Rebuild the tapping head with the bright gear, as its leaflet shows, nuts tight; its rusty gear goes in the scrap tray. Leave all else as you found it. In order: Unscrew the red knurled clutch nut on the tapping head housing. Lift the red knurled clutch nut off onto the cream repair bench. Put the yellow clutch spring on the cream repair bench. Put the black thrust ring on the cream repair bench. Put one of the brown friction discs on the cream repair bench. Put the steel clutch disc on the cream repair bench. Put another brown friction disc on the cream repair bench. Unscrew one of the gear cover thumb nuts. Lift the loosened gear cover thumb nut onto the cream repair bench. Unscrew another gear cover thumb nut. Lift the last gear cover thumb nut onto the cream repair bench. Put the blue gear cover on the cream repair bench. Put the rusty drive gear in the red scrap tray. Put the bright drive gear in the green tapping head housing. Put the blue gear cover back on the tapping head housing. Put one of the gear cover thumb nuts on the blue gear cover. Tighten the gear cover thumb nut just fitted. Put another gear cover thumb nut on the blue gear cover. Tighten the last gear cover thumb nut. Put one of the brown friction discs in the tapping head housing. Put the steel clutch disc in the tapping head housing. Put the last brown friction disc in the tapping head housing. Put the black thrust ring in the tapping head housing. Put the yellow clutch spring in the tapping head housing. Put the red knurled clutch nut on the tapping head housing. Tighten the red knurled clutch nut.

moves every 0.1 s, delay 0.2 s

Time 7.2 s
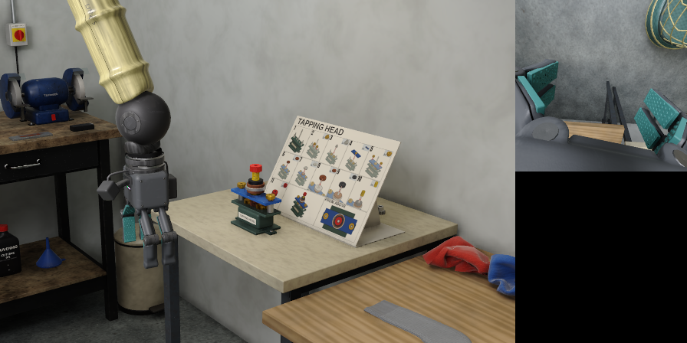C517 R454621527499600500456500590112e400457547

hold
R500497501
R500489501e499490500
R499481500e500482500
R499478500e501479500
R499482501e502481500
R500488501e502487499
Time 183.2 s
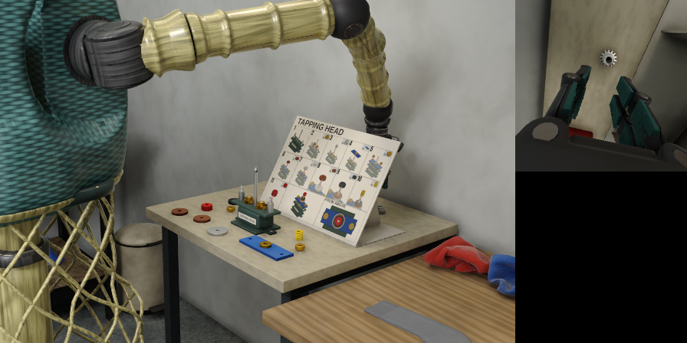C517 R588660754500600501421500439040e549530666

R502510496
hold
hold
hold
hold
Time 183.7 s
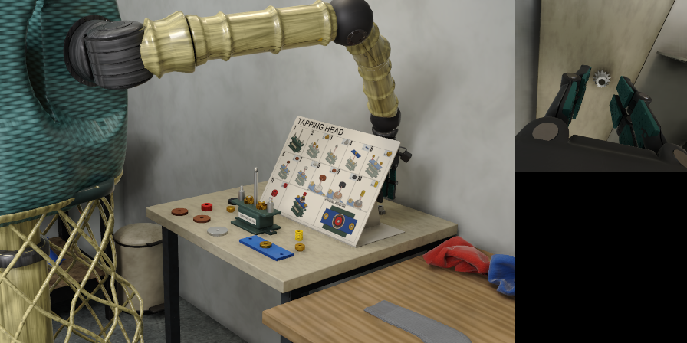C517 R591666749500600500421500439040e551533663

hold
R499499502
hold
hold
hold
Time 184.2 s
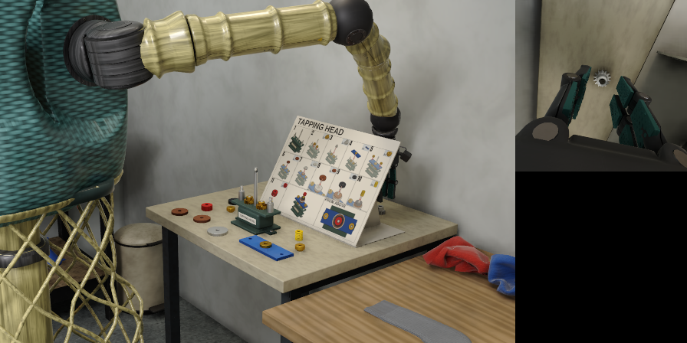C517 R591665749500600500421500439040e551533663

R499504500500508500500e501505500
R499510500500515500500e500507504
R499513499500512500500
R499513499500506500500
R499511500500503500500
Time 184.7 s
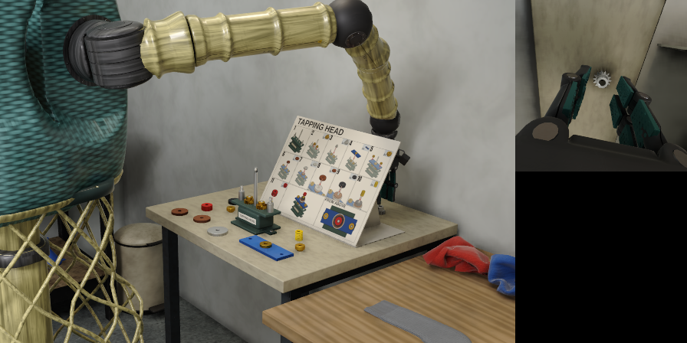C517 R591668749500600500413500450040e551535664

R499507500
R500503500
hold
hold
hold
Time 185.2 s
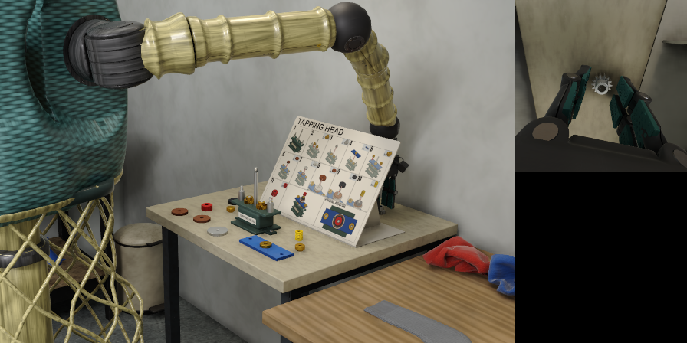C517 R591673749500600500411500454040e551538666

hold
hold
R499500499
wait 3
R499499501
R499498501500500500460
hold
hold
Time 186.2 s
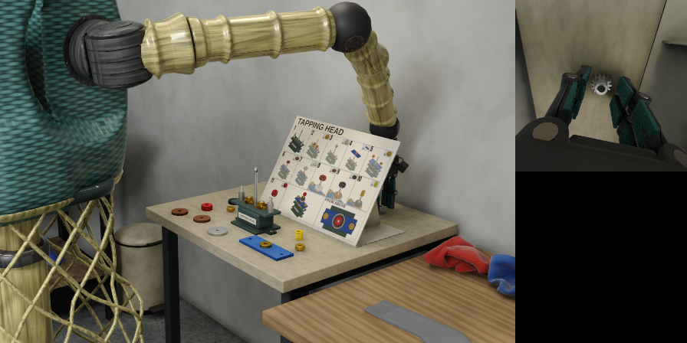C517 R591673749500600500411500454040e551538666

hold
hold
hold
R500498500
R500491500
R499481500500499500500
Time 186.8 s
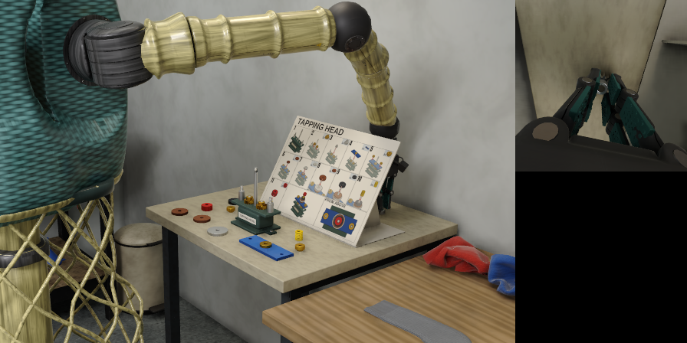C517 R591672749500600500411500454014e551537666

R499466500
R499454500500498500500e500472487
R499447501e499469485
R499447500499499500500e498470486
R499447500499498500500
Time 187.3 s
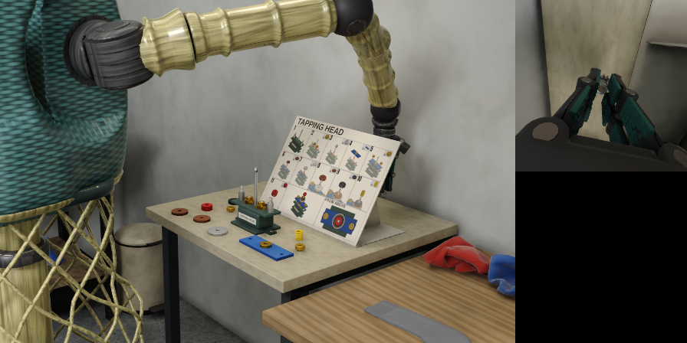C517 R591656749500600501412501452015e551528662

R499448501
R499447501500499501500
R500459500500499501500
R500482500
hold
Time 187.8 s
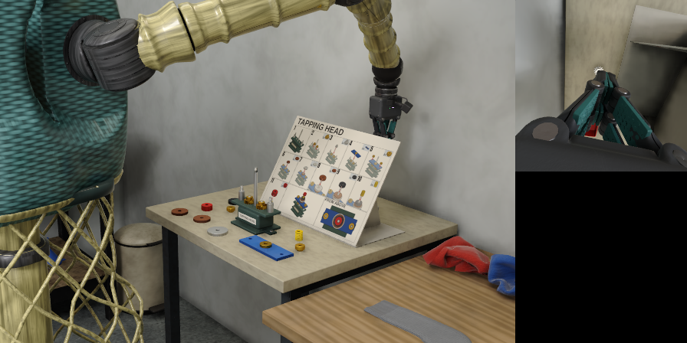C517 R591627749500600501414501450000e548511654

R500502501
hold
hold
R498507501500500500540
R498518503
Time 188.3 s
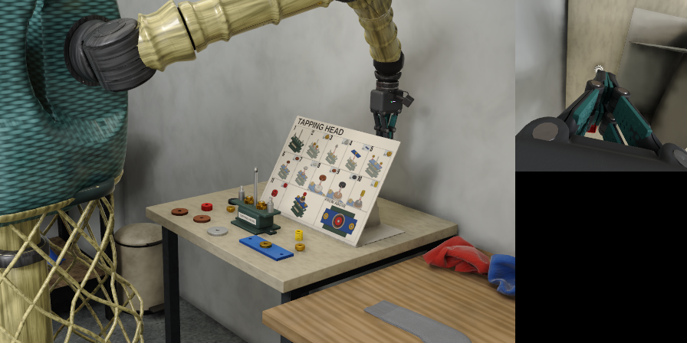C517 R591625749500600500414500449000e548508653

R497532505
R496542507
R495548507e503528517
R495549507e503531516
R495548507e502532518
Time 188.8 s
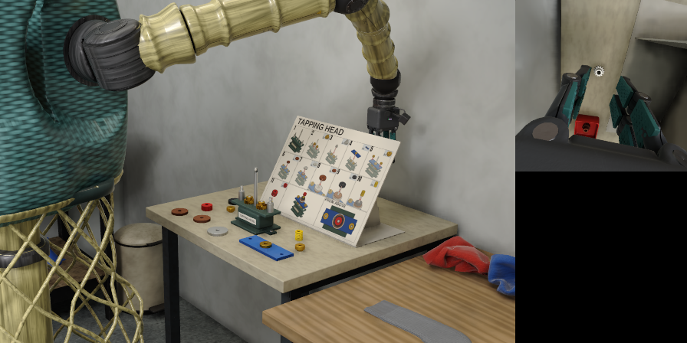C517 R590641752500600500414500449040e549515659

R495545507e500529516
R496534505
R497522503
R499509501
R499502500
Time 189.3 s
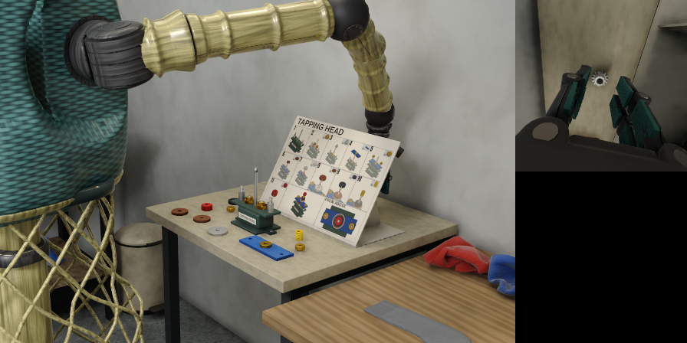C517 R587664755499600500414500449040e549531667

hold
hold
R500504501500501500500
R499509501
R499513502500502500500
R499514502
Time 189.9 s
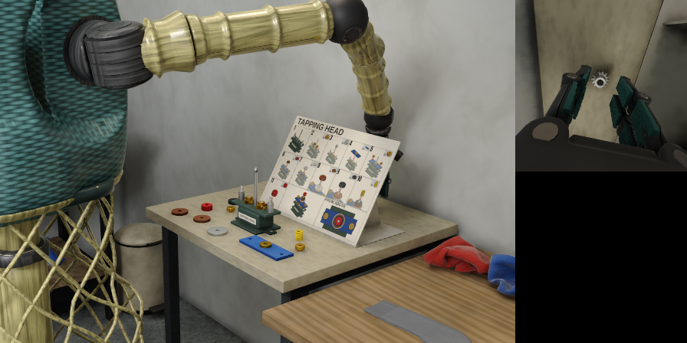C517 R587666755500600500414500450040e549533669

R499511501
R499506500500501499500
R499503500
R499501500500500500500
hold
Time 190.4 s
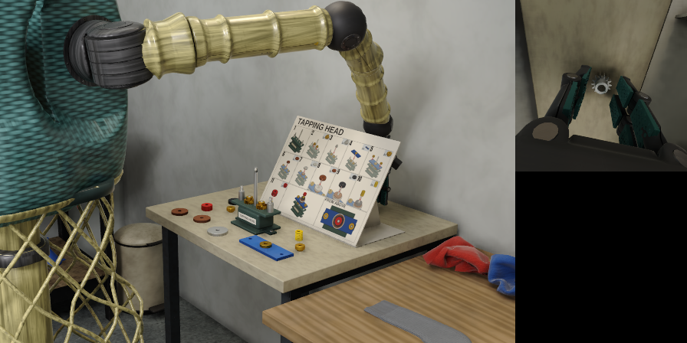C517 R587673756500600500412500452040e549537671

hold
hold
R499500501500500500460
hold
hold
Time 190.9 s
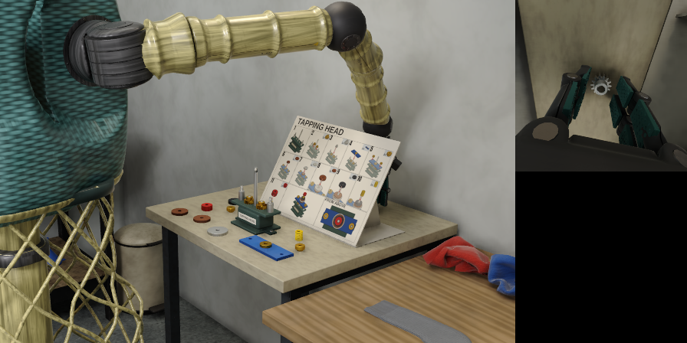C517 R587673756500600500412500452039e549538671

R500500500
R500499500
R499491500
R499481500
R499466500500499500500e502480489
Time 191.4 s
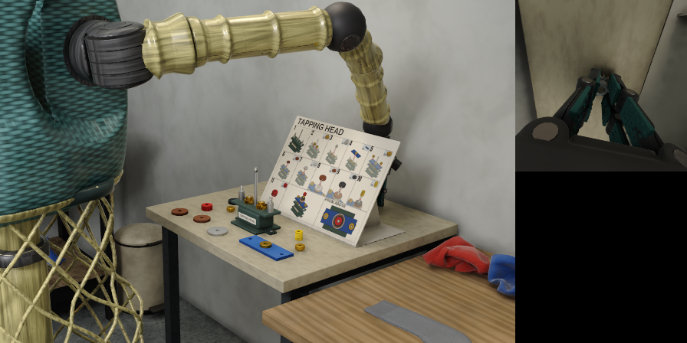C517 R587673756500600500412500452014e548538672

R500454500500498500500
R500448499
R499448500500499500500
R499448501499498500500e498472487
R499448500
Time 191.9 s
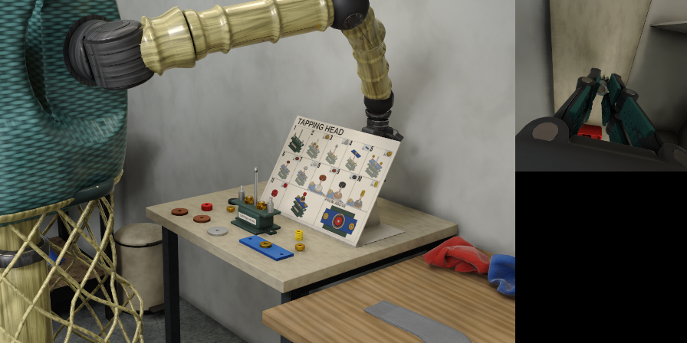C517 R587651756500600501413501450014e549525666

R500447500500499501500
R499447500500498501500
R496448499e495474487
R492449498500499500500e494473485
R483453494500499500500e493471482
